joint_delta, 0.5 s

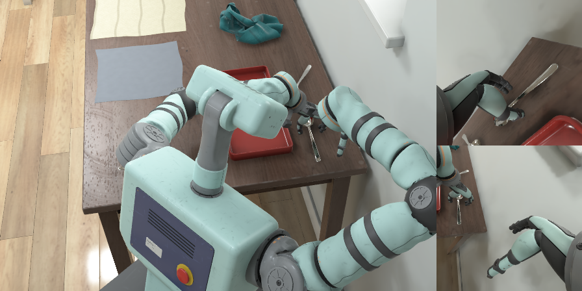R joints -22 146 73 119 -107 84 -124, 463 -114 229, 0 0 -100, 100 0 0, 81, tips 13 -10 103, 18 89 104, 3 90 105. L joints 71 45 -39 105 78 -94 50, 598 93 29, 7 9 -99, -80 60 0, 47, tips 13 -10 105, 18 -69 106, 3 -69 105. Torso joints 122. Base. Camera -383 -561 1192, 47 50 -72, 70 -72 -5

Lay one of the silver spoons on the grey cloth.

L534540549407634511297509t500505500i500496500m500496500
